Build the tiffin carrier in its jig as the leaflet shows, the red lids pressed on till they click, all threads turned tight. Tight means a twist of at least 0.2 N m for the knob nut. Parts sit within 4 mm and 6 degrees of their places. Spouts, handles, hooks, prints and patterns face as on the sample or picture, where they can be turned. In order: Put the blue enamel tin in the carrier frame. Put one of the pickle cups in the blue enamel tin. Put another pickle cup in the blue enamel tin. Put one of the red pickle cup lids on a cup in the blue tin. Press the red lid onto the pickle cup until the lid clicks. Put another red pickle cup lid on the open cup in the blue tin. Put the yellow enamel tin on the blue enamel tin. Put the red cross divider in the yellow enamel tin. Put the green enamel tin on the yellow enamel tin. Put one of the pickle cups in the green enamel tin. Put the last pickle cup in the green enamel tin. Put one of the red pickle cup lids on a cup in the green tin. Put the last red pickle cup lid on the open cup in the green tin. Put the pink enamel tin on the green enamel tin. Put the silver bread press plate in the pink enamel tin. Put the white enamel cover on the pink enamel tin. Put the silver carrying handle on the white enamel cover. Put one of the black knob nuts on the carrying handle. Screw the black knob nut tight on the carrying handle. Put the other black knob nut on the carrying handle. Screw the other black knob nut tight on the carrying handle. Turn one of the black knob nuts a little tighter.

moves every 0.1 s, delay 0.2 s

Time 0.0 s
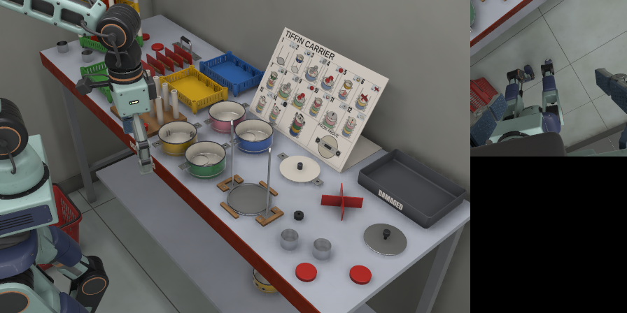C539 R449671465499600499537500407138e364579476

hold
B501501501
B502504502
B504508505
B506513508
B508517510
B510521512
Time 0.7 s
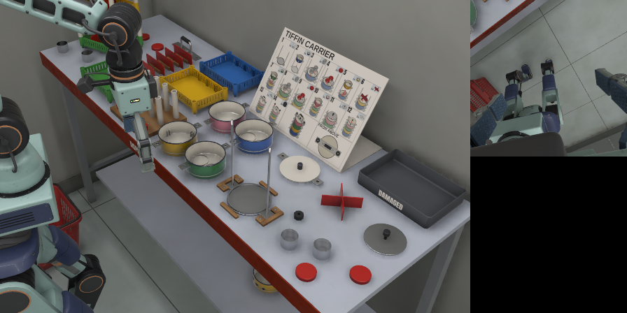C539 R449671468499600499538500407138e364579478

B512524514
B514527516
B515530517
B516533519
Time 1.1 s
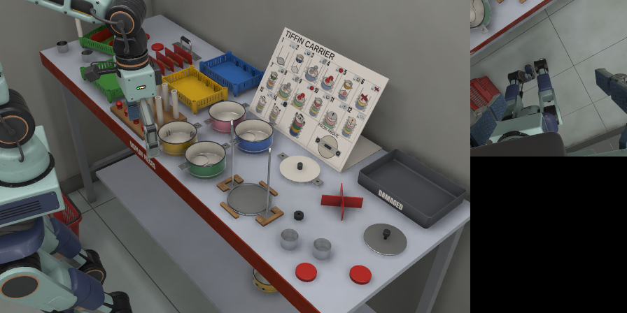C539 R450671481499600499541500409138e365579488

B516535520
B517537522
B518537522
B519538523
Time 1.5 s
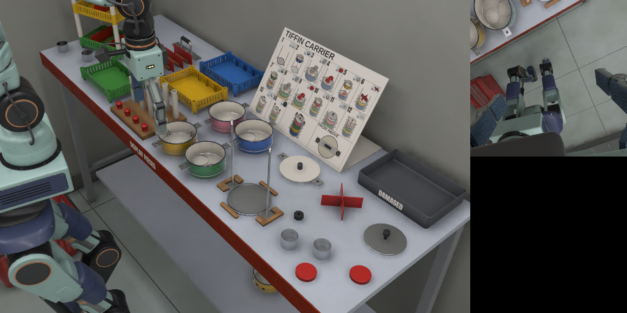C539 R451671504499600499547500412138e366579508

B518538522
B518539522
B518538522
B518537522
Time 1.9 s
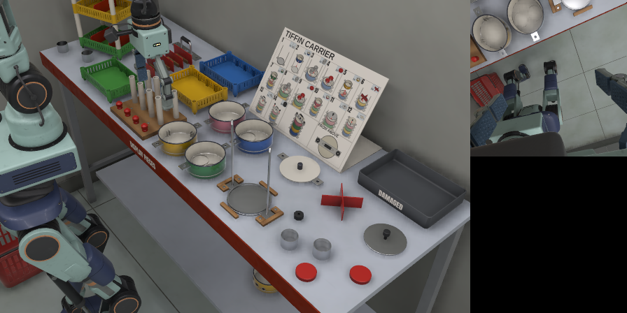C539 R451671525499600499552499415138e366579522

B517534521
B515532519
B514530517
B513527516
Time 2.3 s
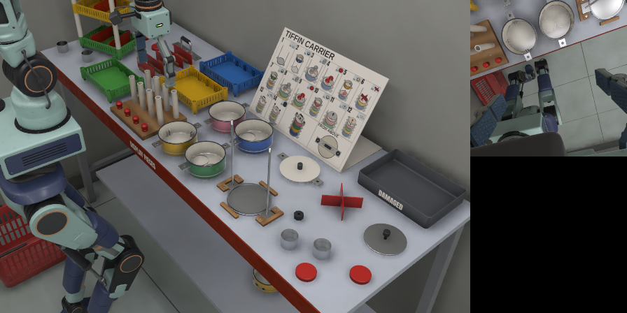C539 R448671551500600499558499419138e364579544

B512524514
B510520512
B508516510
B506512507
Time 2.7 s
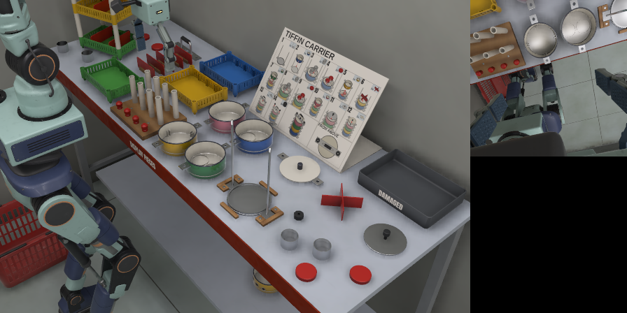C539 R446671566500600499561499421138e362579553

B504508504
B502504502
hold
hold
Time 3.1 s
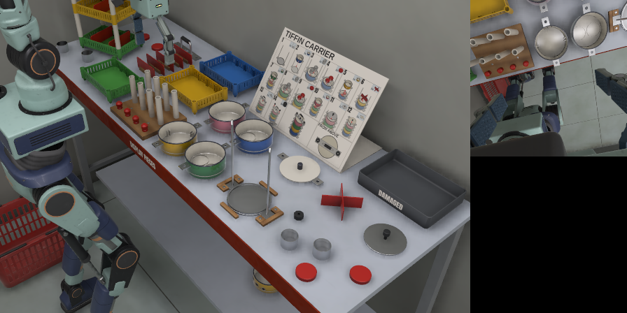C539 R445671574500600499563499422138e361579559

R506502495500501500500
R513503489500502500500
R521506481500503500500
R528508474500504500500
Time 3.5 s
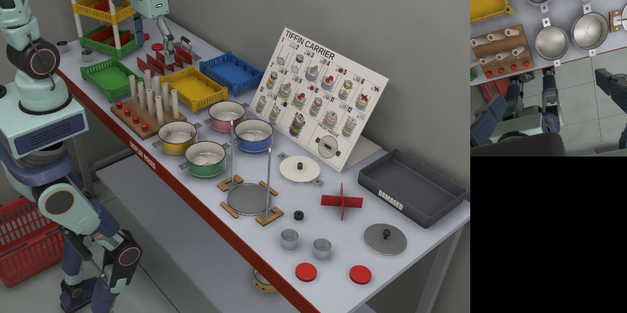C539 R446672573500600499562499422138e363579561

R534509470500505500500
R537509468500506499500
R537510467500506499500
R536510467500506499500
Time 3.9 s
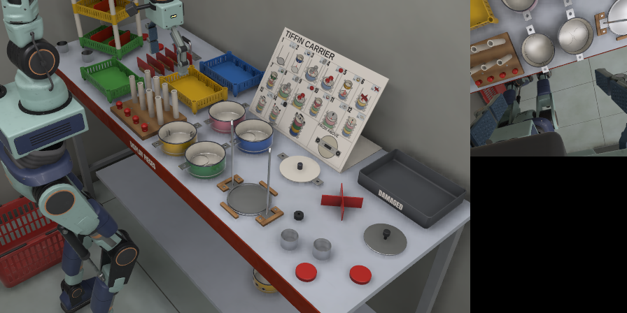C539 R457675563499600500558500419138e373579570

R537510466499506499500
R537509466499506499500
R536509468500505499500
R535509468500505499500
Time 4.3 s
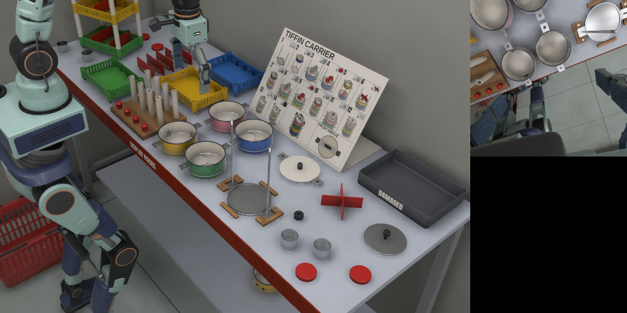C539 R473679549499600500550500414138e394585579

R537510467500506499500
R536510468500506499500
R536510467499506499500
R536509468499506498500
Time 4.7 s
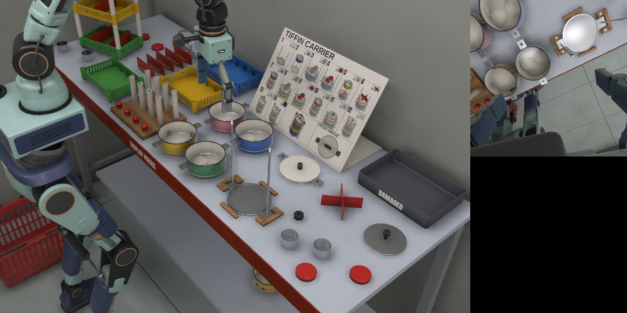C539 R488683534499600500543501410138e414594577

R533508470500505498500
R528507474500504499500
R520505482500503499500
R513503490500502499500
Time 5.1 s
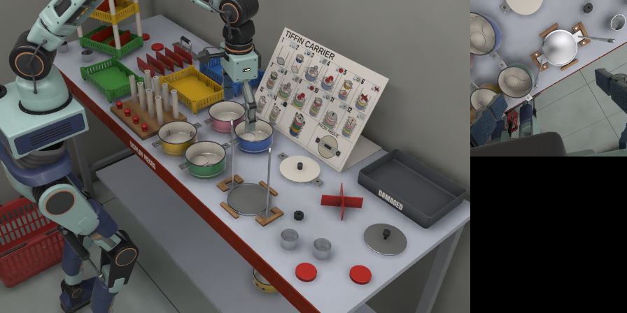C539 R503687520499600500535501406138e430608568

R506500495
hold
R500500500
hold
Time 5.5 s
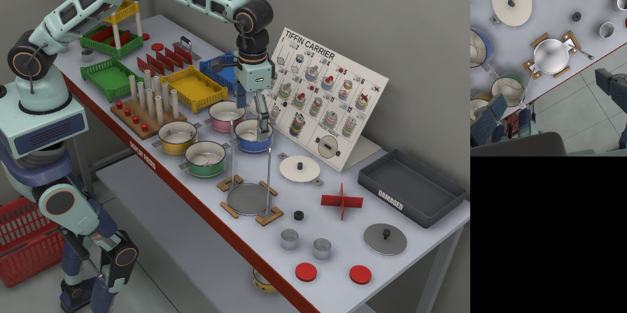C539 R509689515499600501532501405138e435615562

R500500502
R500499511500502500500
R501498522500504500500
R502501536500506500500e496494526
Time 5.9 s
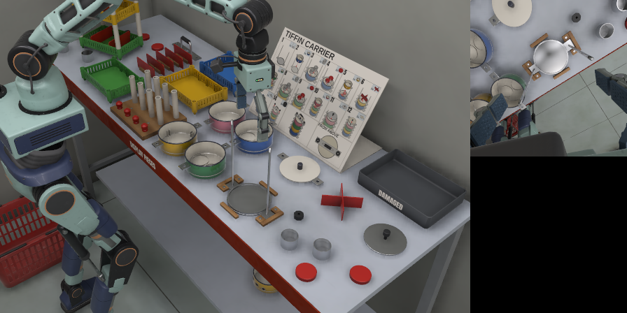C539 R509689515500600500532500405138e435614562

R502506546500508500500
R503515550500509500500
R502524547500509500500
R502532542500509501500
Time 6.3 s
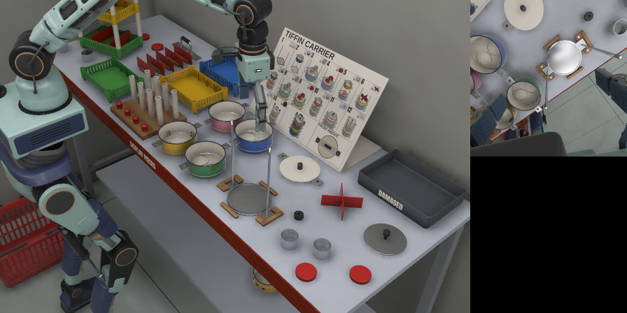C539 R510690529500600500524500403138e433611572

R502536541500508501500
R502537540500508500500
R502536539501508500500
R502536539501509500500
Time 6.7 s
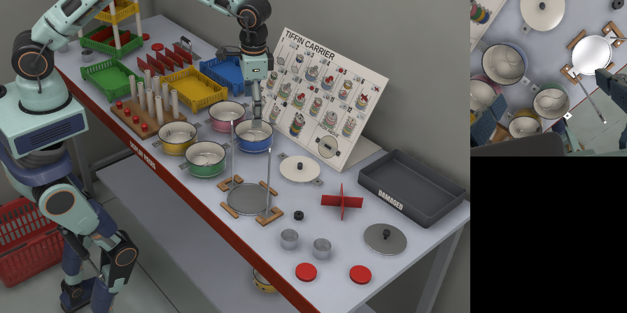C539 R511703548499600500511500401138e433613584

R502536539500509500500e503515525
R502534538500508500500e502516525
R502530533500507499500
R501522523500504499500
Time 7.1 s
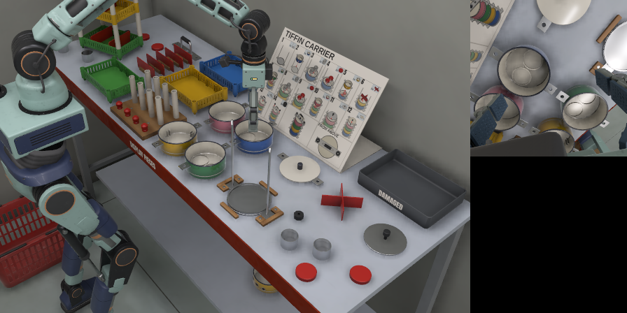C539 R512718565499600500497500400138e434618594

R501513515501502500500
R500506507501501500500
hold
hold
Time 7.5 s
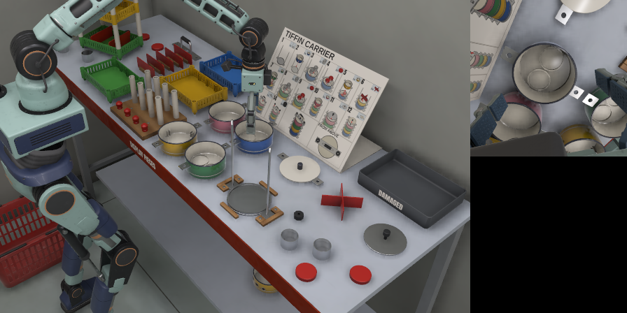C539 R513728576500600500490500400138e435623600

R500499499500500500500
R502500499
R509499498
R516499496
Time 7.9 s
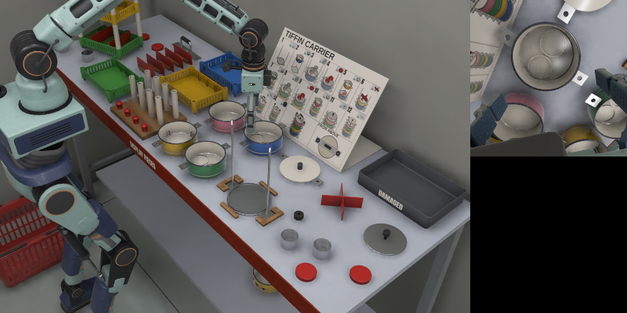C539 R513729576500600500490500401138e435623600

R518499495
R517500496
R510500498
hold
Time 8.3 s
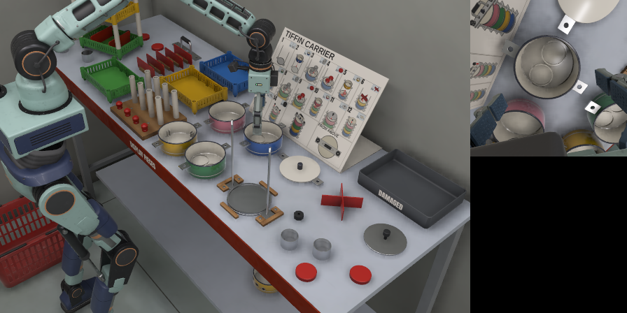C539 R518729575500600500490500401138e439627598

hold
hold
hold
R500507500
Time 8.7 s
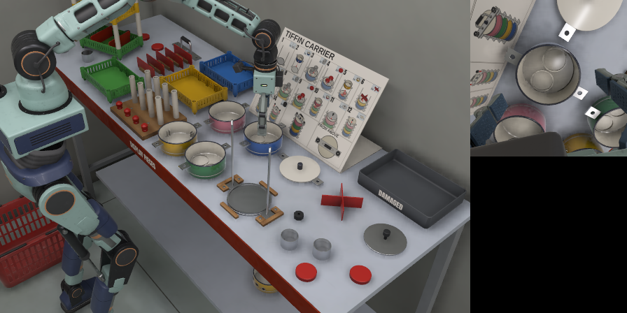C539 R521729574500600500490500401138e440629596

R500515500
R500522500
R501524500
R500524500
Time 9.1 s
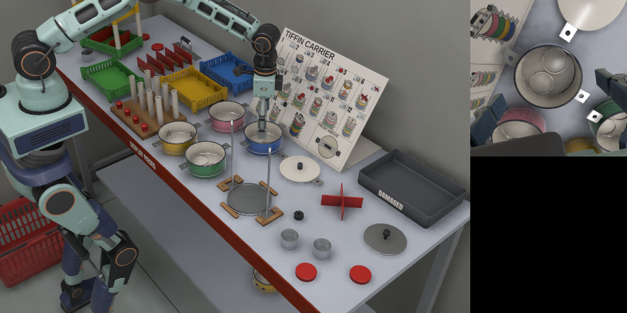C539 R521733574500600500490500401138e441630596

R500523500
R500519500
R500514500
R500507500
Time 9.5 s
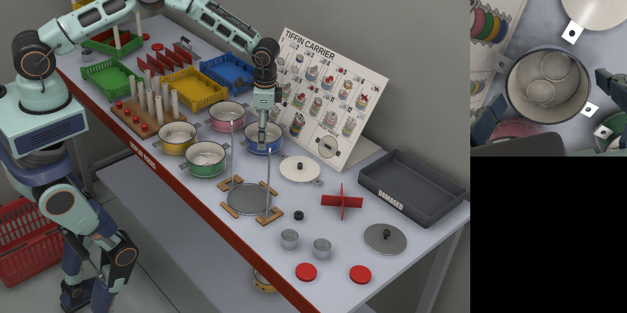C539 R521743574500600500490500401138e443635596

R500502500
hold
hold
R500500500500500500460
R500500500500500500460
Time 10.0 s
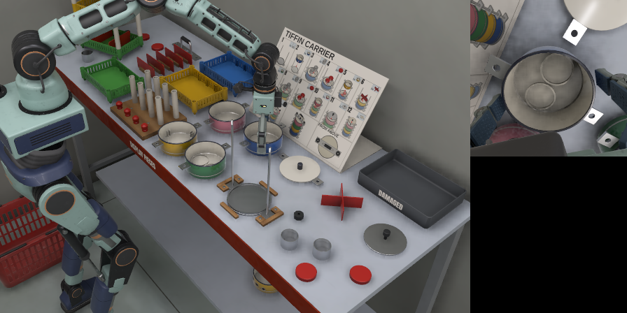C539 R521746574500600500490500401138e444637596

R500500500500500500460
R500500500500500500460
R500500499500500500490
R500500499500500500490
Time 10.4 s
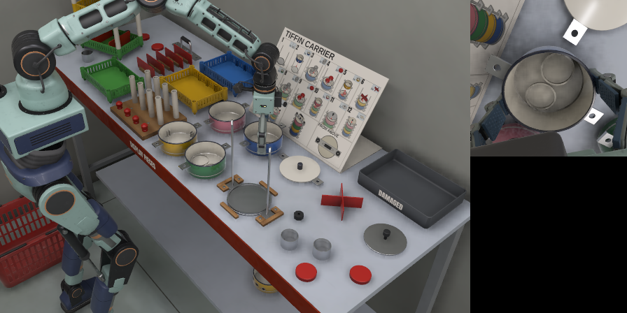C539 R521746574500600500490500401119e444637596

R500500500500500500490
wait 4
R500493500500497500500e498498503
R500484499500493500500
R500473498500488500500
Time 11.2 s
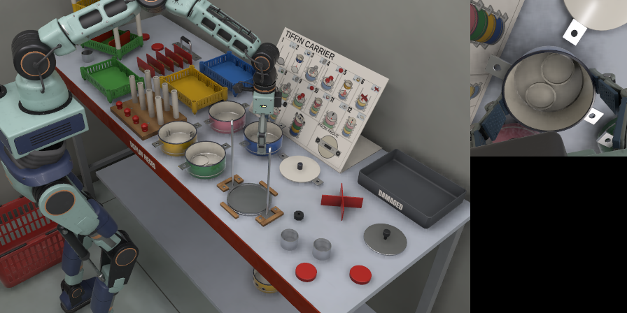C539 R521746574500600500490500401119e444637596

R499465494500485500500
R498462490500483500500
R497462485500482500500
R496464480500481500500
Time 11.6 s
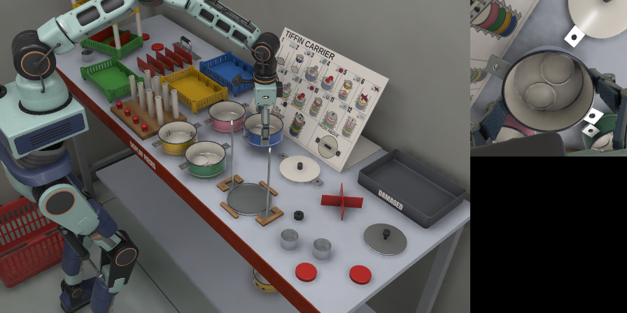C539 R520734573500600500509500400119e441629594

R495465476500481500500
R495466474499482500500
R495466474499482500500
R495466474500482500500
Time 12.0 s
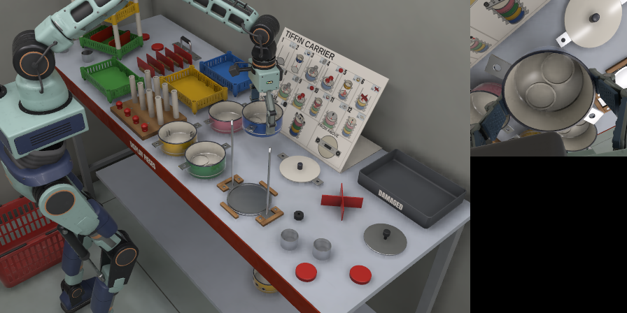C539 R519720565500600500534500406119e438622589

R495466473500482500500e494488485
R495467474500482500500
R495467475500482500500
R495466474499481500500
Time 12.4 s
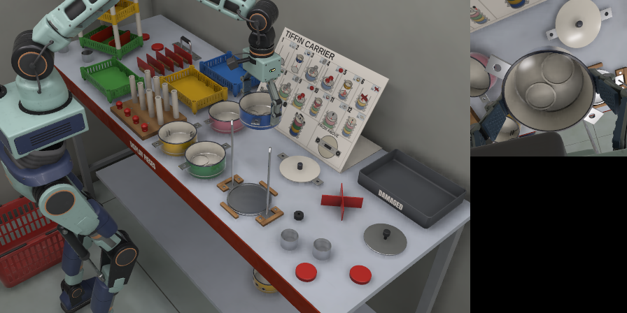C539 R517705553500600500558500419119e435615582

R494466473499482500500
R495466473500482500500
R495468473500482500500
R494472470500481500500
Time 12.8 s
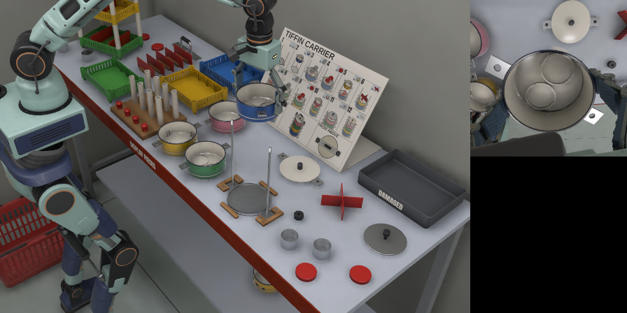C539 R514689541500600500581500441119e432610572

R494478469500481500500
R493486464499482500500
R493495463499482500500
R494507466500484500500
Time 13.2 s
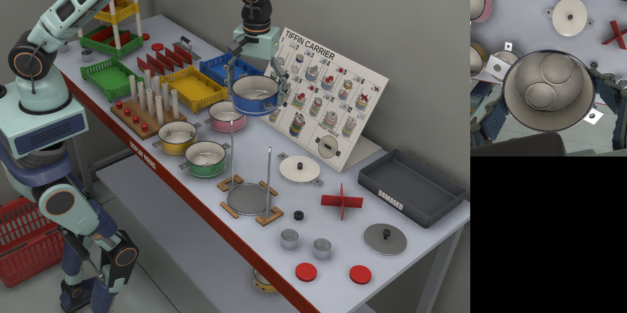C539 R512678529500600500593500463119e431609565

R495518471500487500500
R497531482500492500500
R499538492
R500533498e505505506
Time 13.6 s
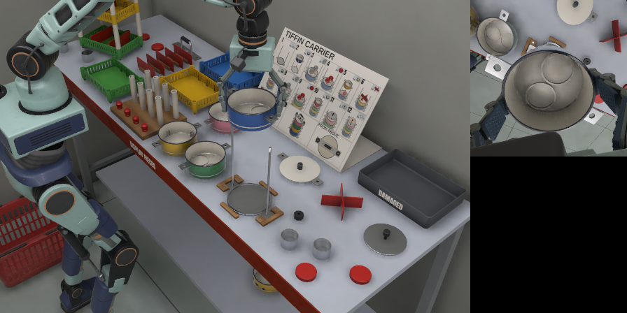C539 R509681515500600501599500486119e432611557

R501520500
R500508501
hold
hold
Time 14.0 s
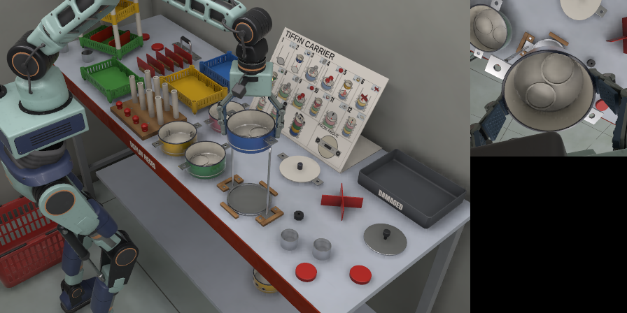C539 R509694513500600500599500489119e434613557

hold
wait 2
R500501500
R500503500
R500505500
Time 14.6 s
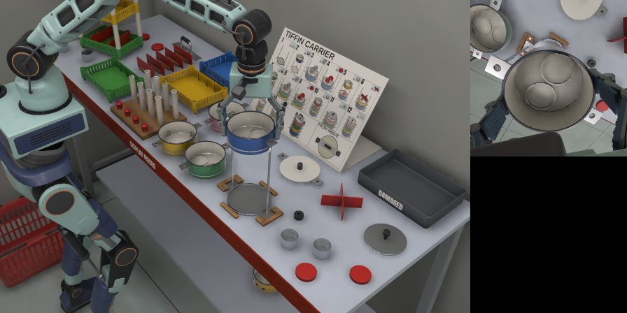C539 R509695513500600500599500489119e434613558

R500505500
R500505500
R500505500
R500505500
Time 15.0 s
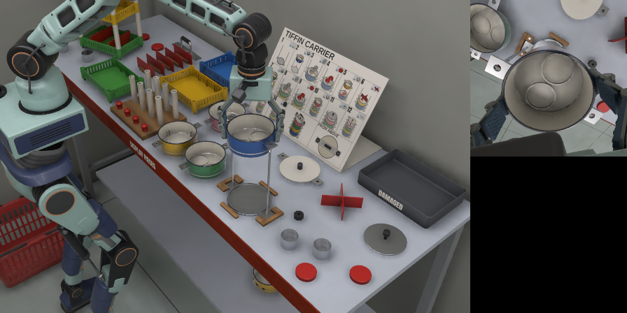C539 R509697513500600500599500489119e434614558

R500505500
R500504500
hold
hold
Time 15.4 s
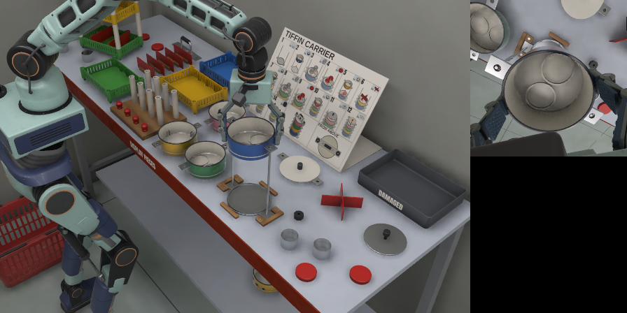C539 R509699513500600500599500489119e435614558

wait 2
R500508500
R500519500
R500531500
R500537499
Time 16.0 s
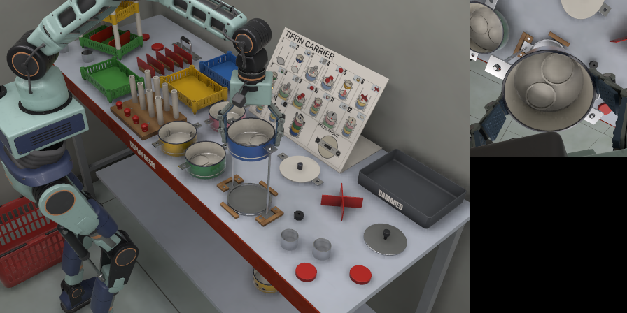C539 R509701513500600500599500489119e435615558

R499540499
R500542499
R500542499
R500541499
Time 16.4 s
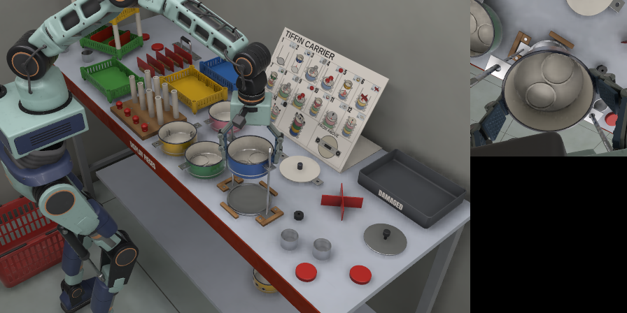C539 R509719512499600500599501489119e439621557

R499539500
R499535499e508516501
R500526500
R500517500
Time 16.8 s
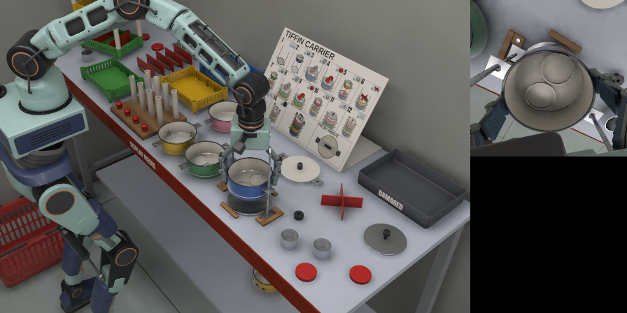C539 R509735512499600500599501489119e442626555

R500511500
R500509500
R500505500
R500503500
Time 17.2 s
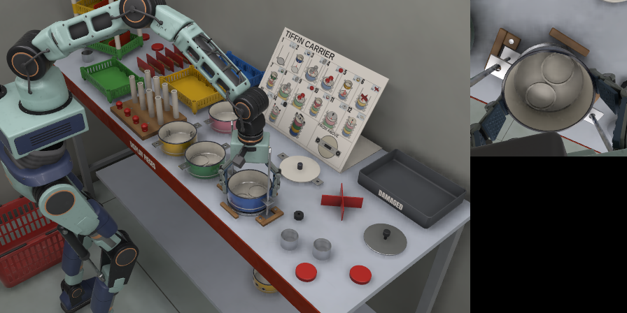C539 R508744512500600500599500489119e444631555

hold
hold
R500500500500500500500
hold
hold
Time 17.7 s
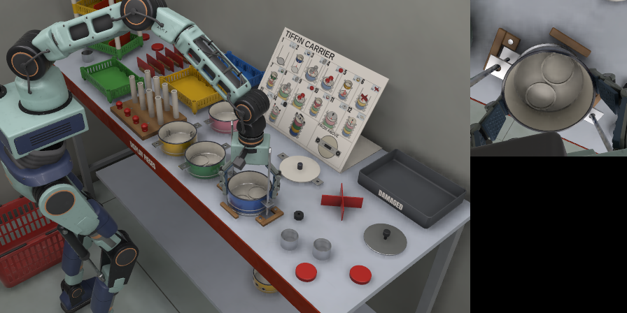C539 R508744512499600500599501489119e445632555

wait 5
R500500500500500500519
hold
hold
hold
